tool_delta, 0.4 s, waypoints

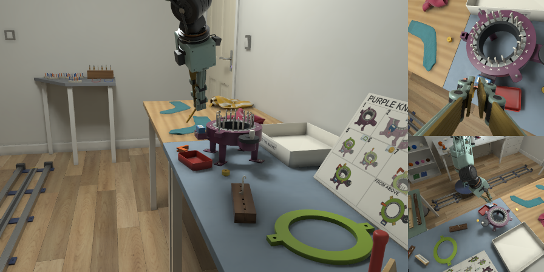R -10 212 1139, 7 87 48, 43 41 -81, 8. Camera 1177, 1 28 96, 100 -2 0

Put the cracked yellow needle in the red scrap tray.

R468536519492488561492
